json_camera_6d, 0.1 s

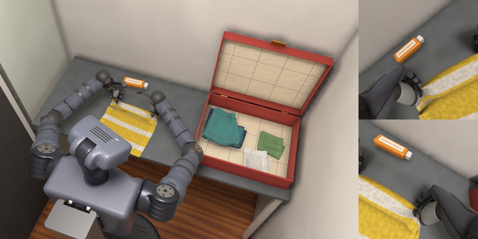R -134 -25 1759, -30 70 65, 35 -55 76, 2, tips 16 39 123, 21 56 126, 5 55 125, -12 51 122, -27 53 109. L -327 -97 1792, -7 80 59, -33 54 -78, 1, tips 15 -40 122, 21 -56 125, 4 -56 125, -13 -51 122, -27 -53 110. Base. Camera 1484, 7 -55 -83
{"right": {"position": [-0.134, -0.025, 1.759], "rotation": [-0.889, -0.452, 0.079, 0.347, -0.550, 0.760], "gripper": 0.002, "thumb": [0.016, 0.039, 0.123], "index": [0.021, 0.056, 0.126], "middle": [0.005, 0.055, 0.125], "ring": [-0.012, 0.051, 0.122], "little": [-0.027, 0.053, 0.109]}, "left": {"position": [-0.327, -0.097, 1.792], "rotation": [0.942, 0.250, -0.223, -0.327, 0.538, -0.777], "gripper": 0.001, "thumb": [0.015, -0.040, 0.122], "index": [0.021, -0.056, 0.125], "middle": [0.004, -0.056, 0.125], "ring": [-0.013, -0.051, 0.122], "little": [-0.027, -0.053, 0.110]}, "base": [0.000, 0.000, 0.000]}

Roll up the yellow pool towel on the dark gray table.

{"right": {"position": [-0.134, -0.023, 1.761], "rotation": [-0.890, -0.449, 0.081, 0.347, -0.549, 0.761], "gripper": 0.000, "thumb": [0.019, 0.067, 0.110], "index": [0.020, 0.039, 0.118], "middle": [0.005, 0.045, 0.121], "ring": [-0.012, 0.049, 0.122], "little": [-0.027, 0.052, 0.109]}, "left": {"position": [-0.328, -0.095, 1.794], "rotation": [0.943, 0.250, -0.220, -0.324, 0.536, -0.780], "gripper": 0.000, "thumb": [0.019, -0.066, 0.110], "index": [0.020, -0.040, 0.118], "middle": [0.005, -0.048, 0.121], "ring": [-0.013, -0.052, 0.122], "little": [-0.027, -0.052, 0.110]}, "base": [0.000, 0.000, 0.000]}
